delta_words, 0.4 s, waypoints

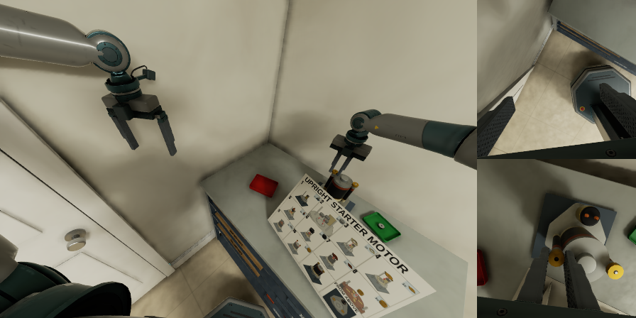R 447 539 501, 0 100 0, 73 0 -69, 23. L -274 320 399, 0 100 0, 98 0 -21, 128. Base. Camera 1609, 0 68 73, 100 0 0

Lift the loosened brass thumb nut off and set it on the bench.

R right 1 up 2 near 1 ccw 40 close 23 L right 0 tipaway 0 B500500500
